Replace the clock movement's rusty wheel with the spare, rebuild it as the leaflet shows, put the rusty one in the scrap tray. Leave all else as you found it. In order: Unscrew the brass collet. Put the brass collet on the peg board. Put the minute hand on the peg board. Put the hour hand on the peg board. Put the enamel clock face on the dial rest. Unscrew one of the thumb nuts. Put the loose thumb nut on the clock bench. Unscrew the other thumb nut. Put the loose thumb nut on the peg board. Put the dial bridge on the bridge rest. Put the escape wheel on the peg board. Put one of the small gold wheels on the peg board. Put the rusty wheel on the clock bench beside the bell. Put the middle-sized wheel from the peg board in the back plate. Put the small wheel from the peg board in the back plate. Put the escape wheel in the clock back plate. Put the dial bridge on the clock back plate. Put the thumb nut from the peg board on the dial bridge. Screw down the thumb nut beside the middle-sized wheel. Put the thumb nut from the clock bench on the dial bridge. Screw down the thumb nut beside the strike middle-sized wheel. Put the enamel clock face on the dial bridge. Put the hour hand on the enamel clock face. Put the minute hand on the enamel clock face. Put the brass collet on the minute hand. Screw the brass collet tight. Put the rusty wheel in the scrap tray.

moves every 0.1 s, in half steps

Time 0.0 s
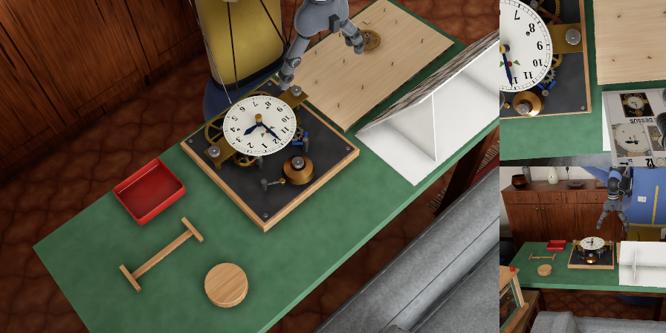C557 R511715451500600500585499553152t500408677i515590678m485590678e404607464

R500498504
hold
hold
R502496502
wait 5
R498498502500504500500t500501500i500499500m500499500
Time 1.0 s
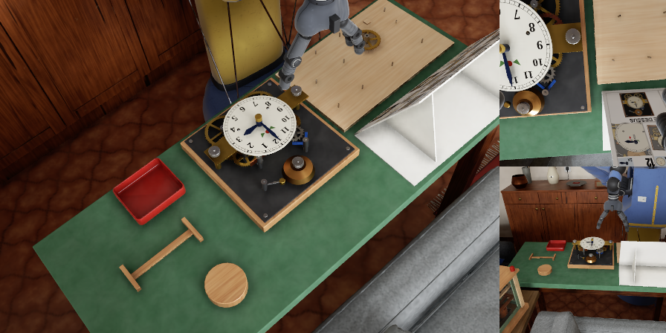C557 R511715451500600500585500553152t500408677i515590678m485590678e404607464

R484504498500520500500t500509500i500491500m500491500
R466512491500540500500t500512500i500488500m500488500
R445520482500562500500t500511500i500489500m500489500e448532490
R431526478500582500500t500509499i500490499m500490499e436538492
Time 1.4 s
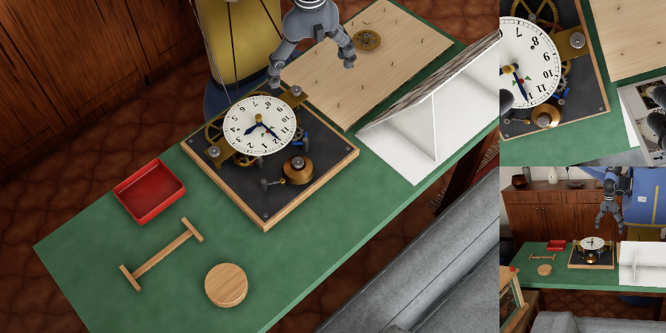C557 R503718448501600500597499525137t500420677i515579679m485579679e397612462

R425528476498592502500t500507500i500489500m500489500e430544492
R423528474498594502500t500506500i500489500m500489500e430548494
R425528474500590502500t500506500i500489500m500488500e430548498
R429526478500584502500t500507500i500489500m500489500e436544500
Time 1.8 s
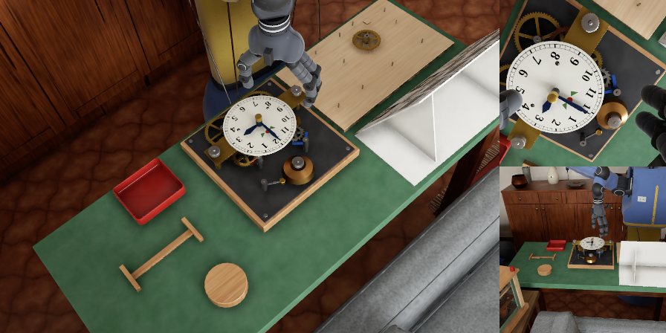C557 R488724442500600500593500464118t500427677i515568678m485568678e381621462

R445520482500568502500t500507500i500489500m500489500e450536500
R462512489500548502500t500508500i500489500m500489500e466524501
R482504495498524502500t500508500i500488500m500488500e482516499
Rt500509499i500488497m500488497e494508498
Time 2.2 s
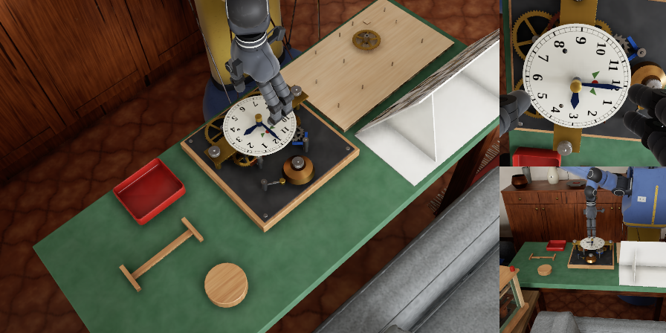C557 R477729438500600500567500426094t500437677i515553678m485553678e373627462

R502498504500500500500t500509500i500488492m500488492
Rt500509500i500488486m500488486
Rt500509500i500488485m500488485
R506496502t500511494i500489489m500490489 B500500499
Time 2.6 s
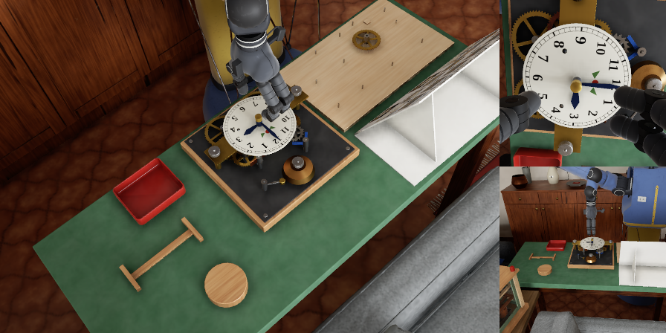C557 R477729438500600500567500425067t500447677i515537665m485536665e373627462

R514496502500498500500t500512490i500490495m500490495 B500500496
R524496505500496500500t500512485i500491498m500491498 B500500491
R534496505498494500500t500512487i500494500m500494500 B500500488
R540496505498494500500t500510491i500495500m500495500 B500500485
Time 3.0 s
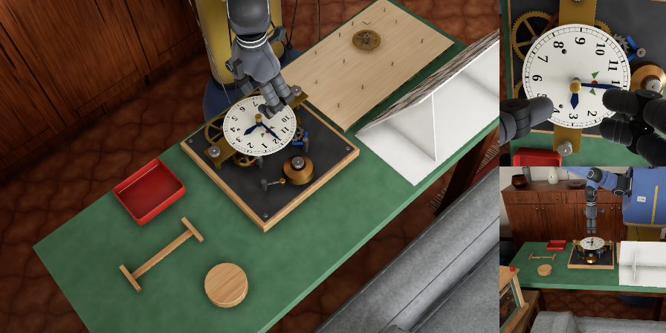C557 R478729438500600500567500426040t500463663i515526660m485526660e374626463

R546498506500492500500t500508496e542486488 B500500482
R550498508500492500500t500506499 B500500480
R552498507500492500500t500505500 B500500479
R550498506500492500500 B500500480
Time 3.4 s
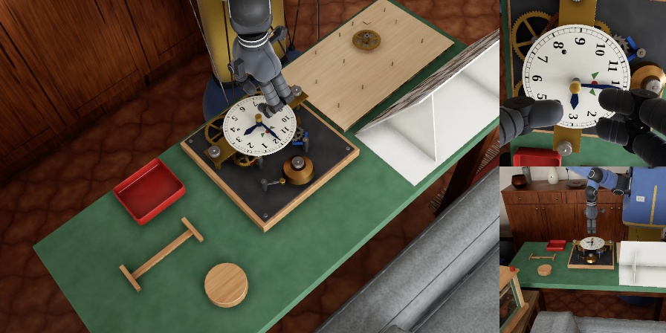C557 R478729438499600500567501426030t500471658i515523660m485523660e376622465

R550496505500492498500t500504499i500498499m500498499 B500500481
R546496505500492498500t500503500i500499500m500499500e535494490 B500500482
R539496505500494500500t500502499i500498499m500498499e532490493 B500500484
R531496505500496500500t500501500i500501500m500501500 B500500487
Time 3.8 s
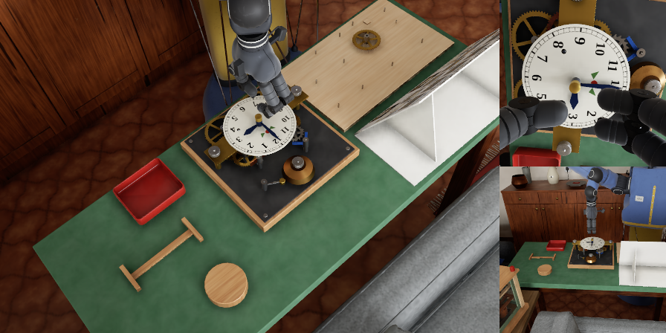C557 R478729438499600501567501426024t500475658i515522660m485522660e377619468

R521498504i500501500m500501500 B500500491
R510498503498498498500
R504498503
R502498504500500500500
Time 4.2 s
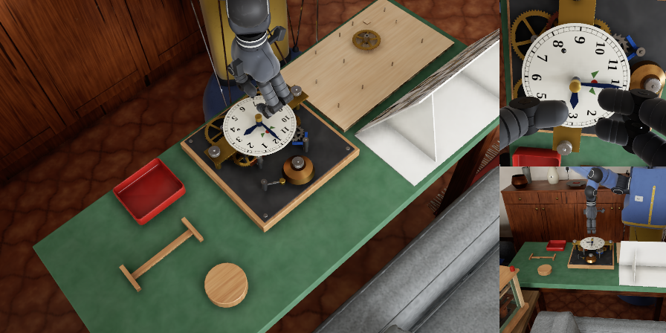C557 R477729438500600500567500426024t500476658i515523660m485523660e376619469

hold
hold
hold
E507500
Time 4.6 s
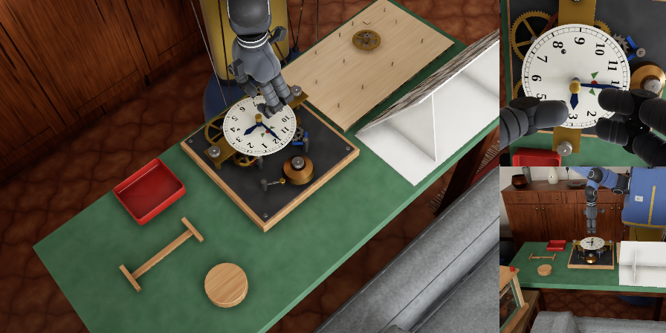C557 R478729438500600500567500426024t500476658i515523660m485523660e376619469

E523500
E538500
E539500
hold
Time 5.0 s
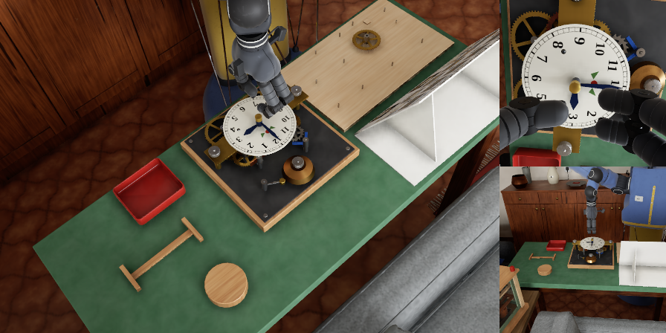C557 R478729438500600500567500426024t500476658i515523660m485523660e376619469

hold
hold
hold
hold
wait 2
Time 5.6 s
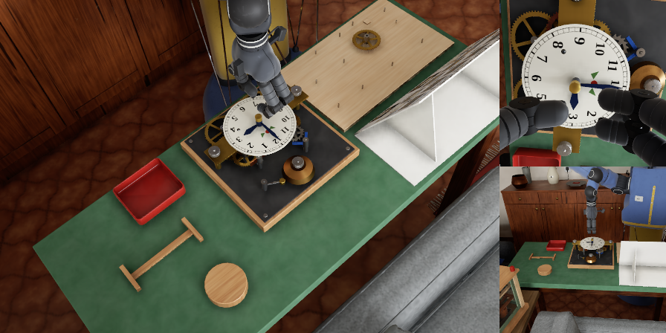C557 R478729438500600500567500426024t500476658i515523660m485523660e376619469

R498512506t500501500i500499500m500499500
R496530508t500503499i500498499m500498499
R492548510t500501500i500499500m500499500
R490558510t500503499i500498499m500498499e489532485
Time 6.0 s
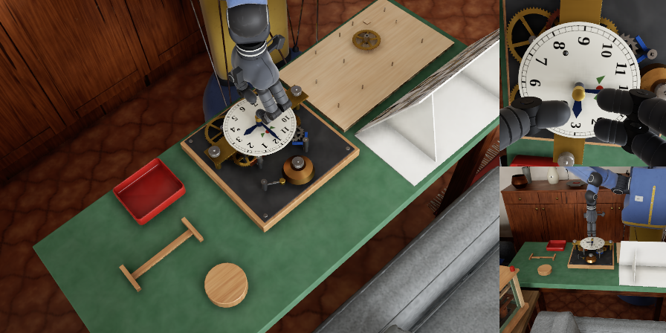C557 R476736439500600500567500426022t500477658i515522659m485521659e375623467

R492554510t500500501i500500501m500500501e493528488
R496542508
R500534504t500499501
R500530504
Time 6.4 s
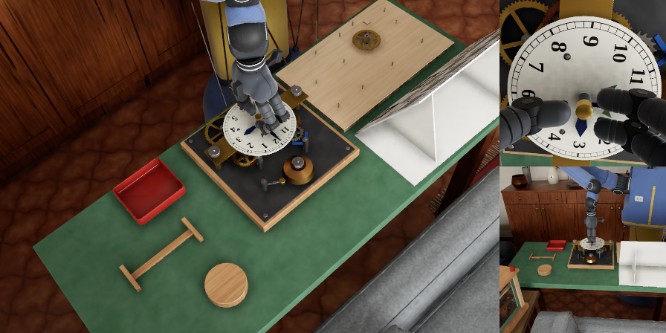C557 R475747440500600500567500426022t500478659i515522660m485522660e375628464

R502518504
R502506502
hold
hold
R500498504
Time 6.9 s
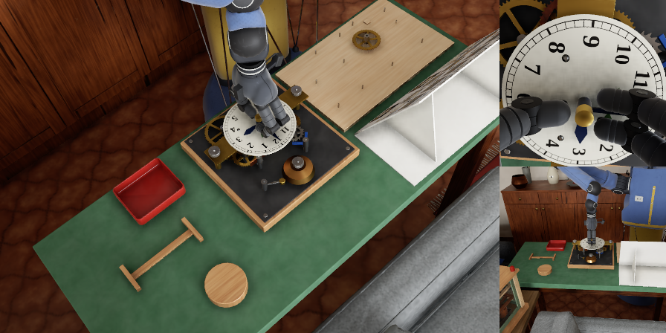C557 R475749440500600500567500426022t500477659i515522660m485522660e375630463

hold
R502498502
hold
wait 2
R502496504
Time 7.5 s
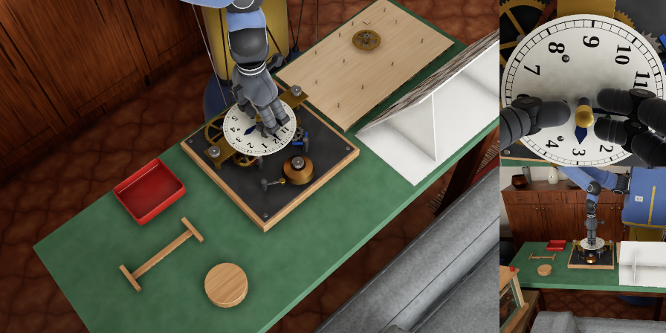C557 R475750440500600500567500426022t500477659i515522660m485522660e375630463

R502494506
hold
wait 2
R500498502t500505500i500495500m500495500
R498500500
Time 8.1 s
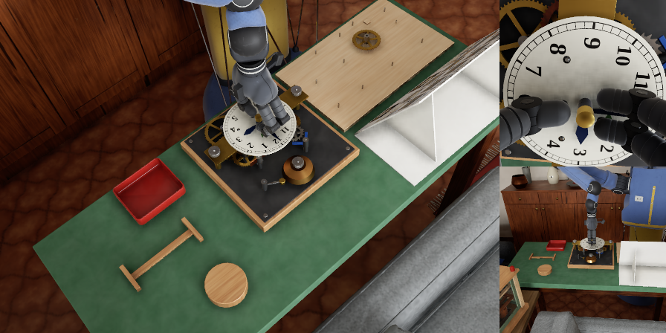C557 R475749440500600500567500426021t500478659i515521660m485521660e375630463

Rt500505500i500495500m500495500
Rt500503500i500495500m500495500
Rt500503500i500495500m500495500
Rt500503500i500495500m500495500
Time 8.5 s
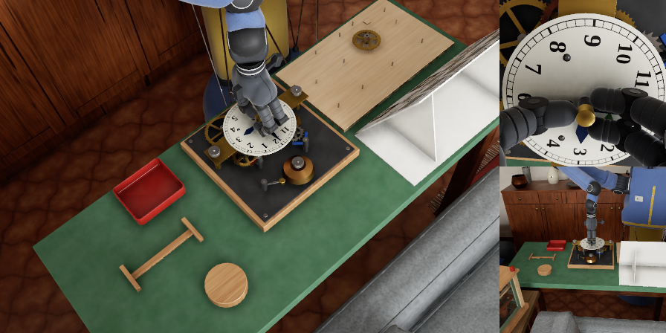C557 R475750440500600500567500426009t500483659i515515660m485515660e375630463

Rt500499500i500495500m500495500
Ri500495500m500495500
Ri500494500m500495500
Rt500507496i500495497m500495497
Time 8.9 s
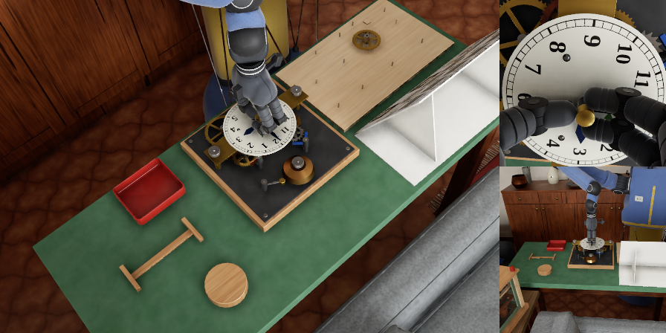C557 R475750440500600500567500426005t500482659i515510661m485509661e375630463

Rt500513494i500492495m500493495
Rm500493495
Rt500512494i500492495m500493496
Rt500513492i500491494m500492495
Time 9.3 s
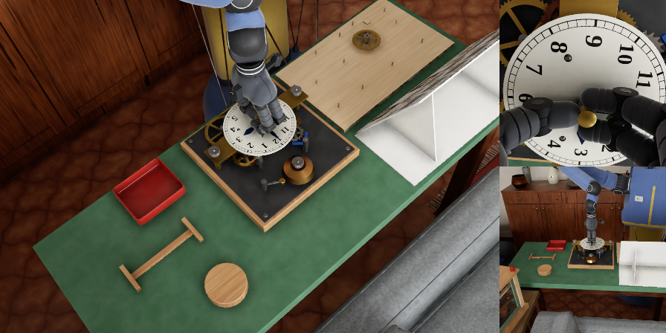C557 R475750440500600500567500426000t500487658i515508659m485507658e375630463

Rt500515491i500489493m500490494
Rt500516489i500488492m500489493
Rt500516490
Rt500517490i500487493m500491496
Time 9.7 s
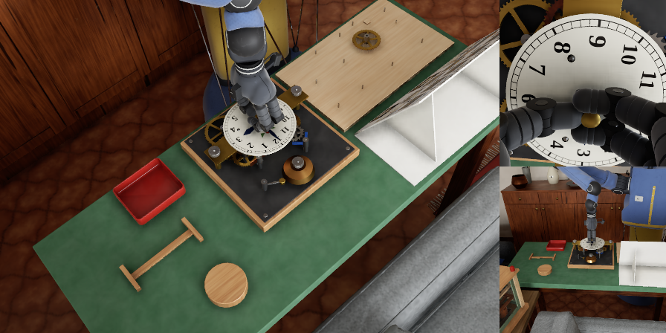C557 R474750441500600500567500426000t500490656i515501655m485501655e374630463

Rm500493497
Rt500515491i500493497
Rt500516490i500493496m500492496
Ri500493496
Ri500493496
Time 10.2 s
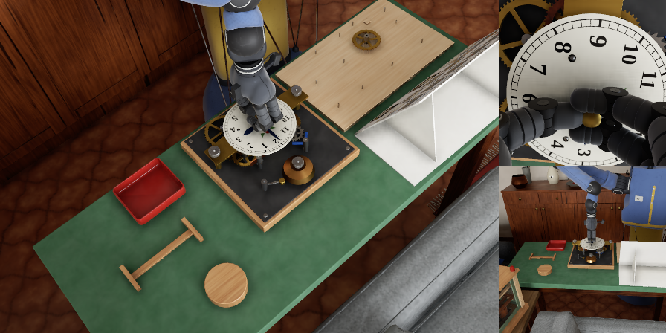C557 R474750441500600500567500426000t500491657i515498656m485498656e374630464

Rt500515491i500494497m500494497
Rt500513493i500496498m500496498
Rt500512493i500497498m500497498
R508494496t500511494i500498499m500498499
R508492496
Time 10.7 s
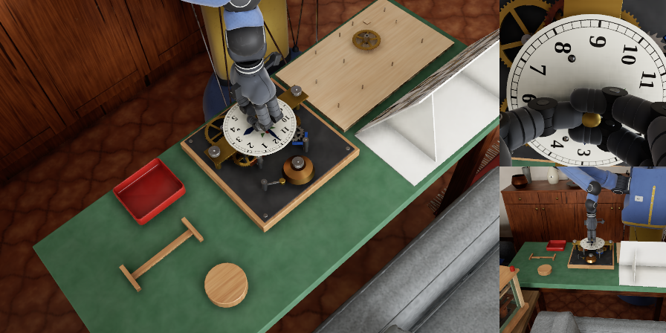C557 R474750441500600500567500426000t500490657i515499656m485498656e374630463

R506490494t500510494m500499499
R506488496t500510494i500498499
R506486496
R506486496i500498498
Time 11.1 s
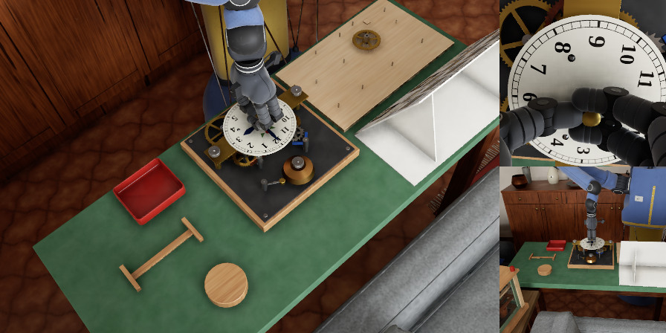C557 R474749441500600500567500426000t500490658i515500657m485498657e374630464

R506486496t500509495i500498498
R506486496m500500499
R506486496
R506486496
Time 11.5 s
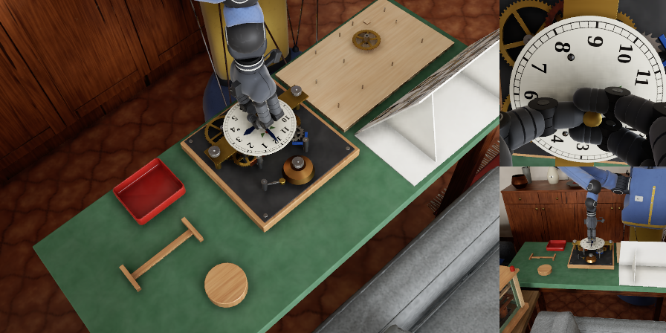C557 R475747440500600500567500426000t500492657i515502658m485499657e374629464

R506488496t500510495i500495498m500498499e502494502
R502490500t500508495i500495498e500494502
Rt500509494i500494497
hold
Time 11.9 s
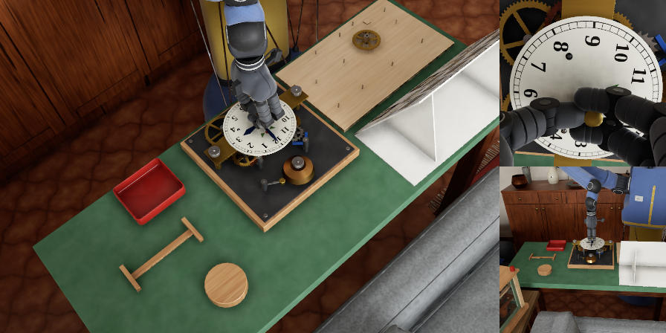C557 R475746440500600500567500426000t500492658i515502659m485499657e374628464

Rt500510494m500497498
hold
hold
R500496504t500508495i500495498m500498499
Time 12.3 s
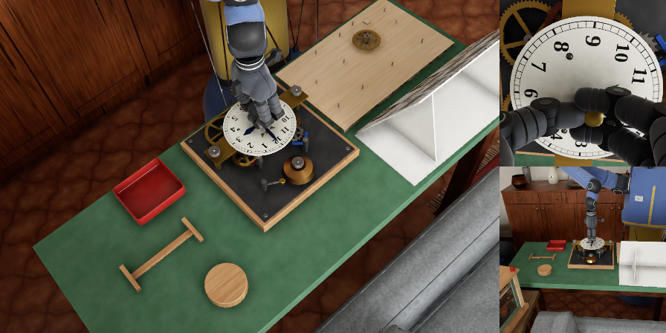C557 R475746440500600500567500426000t500493658i515501658m485499657e374628464

R498496508t500507496
R498498506m500498500
R500500504t500503498i500498500m500499501
R502502502
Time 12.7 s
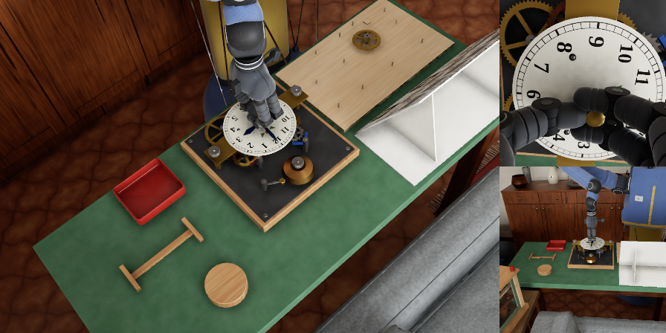C557 R474747441500600500567500426000t500493658i515501659m485500658e374628465

R502502502i500498499m500499500
R500502502
R500500504
R500500504
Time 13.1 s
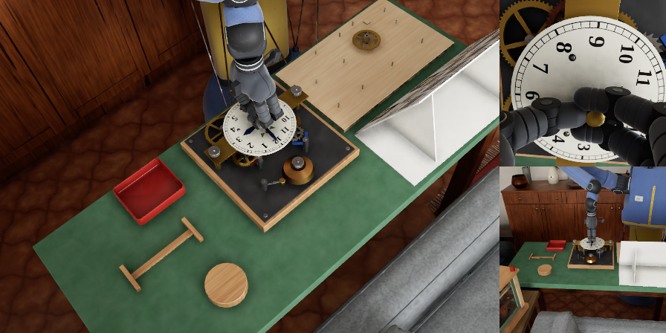C557 R474747441500600500567500426000t500493658i515501659m485500658e374629464

R502502502
R502504502
R500506502i500497499
R500498502t500505497i500497499m500498500
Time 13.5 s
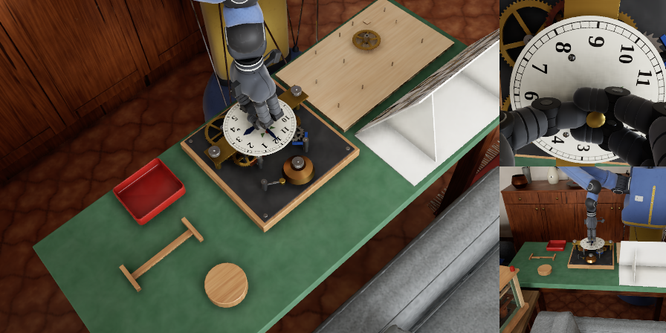C557 R474748441500600500567500426000t500493658i515501659m485500658e374629464

hold
hold
Rm500498499
hold
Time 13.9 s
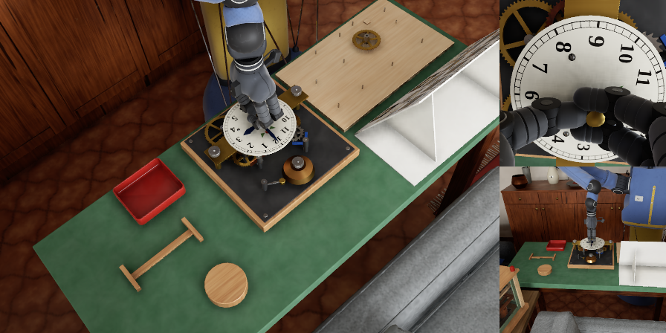C557 R474748441500600500567500426000t500493658i515501659m485500658e374629464

hold
R500498504
R500496504
hold
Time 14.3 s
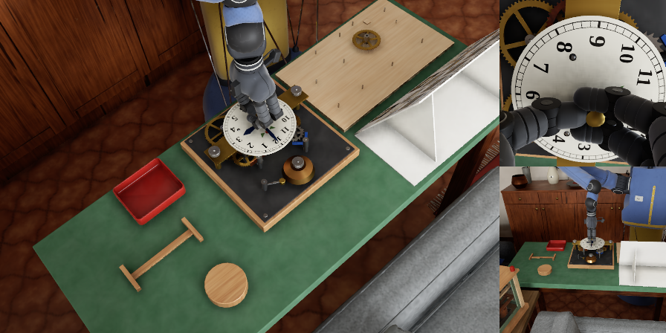C557 R474747441500600500567500426000t500493658i515501659m485500658e374629464

R500494504t500504498m500499500
R500496506t500503498i500498499
hold
R502502502
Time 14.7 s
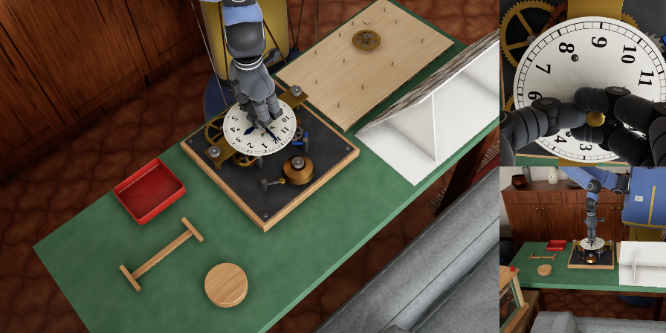C557 R474747442500600500567500426000t500493658i515501659m485500658e373629464

R502502502m500499500
R502502502
R502504502t500504498
R502506502t500505497i500497498
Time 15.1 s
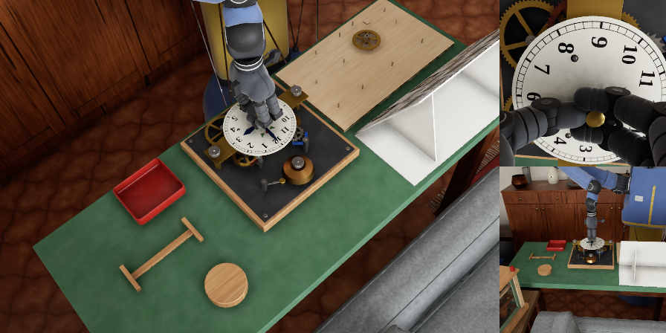C557 R474748442500600500567500426000t500493658i515501659m485499658e373629464

R502498502m500498499
R502494502
hold
Ri500497498
hold
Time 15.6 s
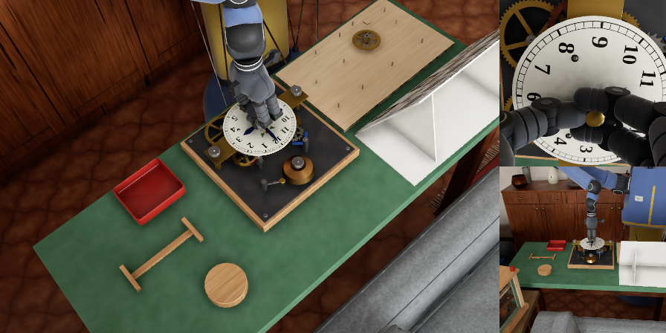C557 R474748442500600500567500426000t500493658i515501659m485499658e373630464

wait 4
R502498502
R502502502
R502502502
R502502502
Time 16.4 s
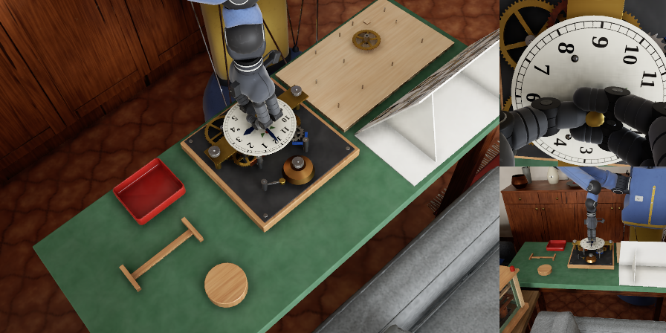C557 R474749442500600500567500426000t500493658i515501659m485499658e373630464

R502502502
hold
hold
hold
